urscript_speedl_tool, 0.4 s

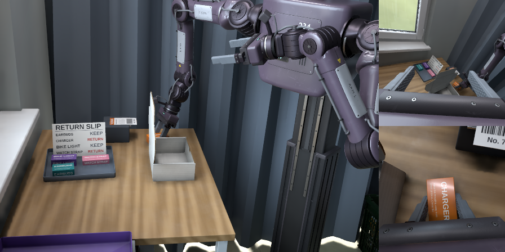R -91 765 1673, -38 91 -18, -42 0 91, 51. L 118 273 1205, -82 27 51, 46 -22 86, 110. Base. Camera 792, 2 39 92, 100 -6 0

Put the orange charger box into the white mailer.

speedl(in_tool([0.047, -0.078, -0.139, -0.04, 0.04, 0.05]), a=5) # right
rq_move(142) # right
speedl(in_tool([0.000, 0.000, 0.000, 0.00, 0.00, 0.00]), a=5) # left
rq_move(0) # left
set_base([0.000, 0.000, 0.000])
